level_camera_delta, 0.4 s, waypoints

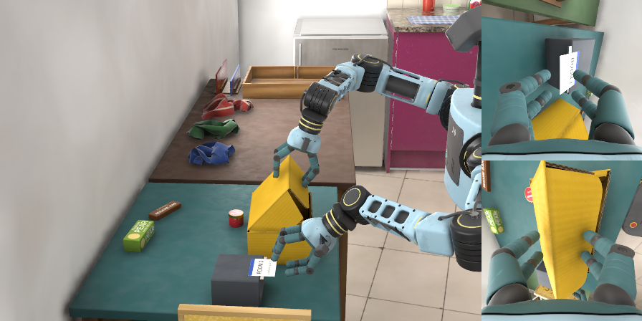R 112 704 1671, -33 94 3, 94 33 -8, 62, tips 19 -39 131, 19 39 131, -19 39 131, -19 -39 131. L 77 794 1387, -76 65 9, -64 -76 7, 31, tips 19 24 131, 19 -24 131, -19 -24 131, -19 24 131. Base. Camera 889, -1 37 93, 100 3 0

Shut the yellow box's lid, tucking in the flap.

R510549498501499519499t500500500i500499500m500500500r500499501 L499501500500500501500t500500500i500500500m500500500r500500500 B500500500
